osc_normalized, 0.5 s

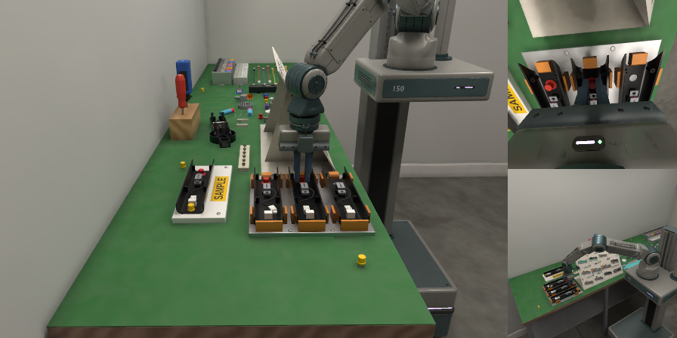R 525 -396 36, 0 0 -100, 2 100 0, 12. Base. Camera 1407 -516 446, -91 1 -40, 1 100 -1

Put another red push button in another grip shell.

[-0.001, 0.002, -0.023, 0.000, -0.001, -0.014, 0.60, 0.000, 0.000, 0.000]
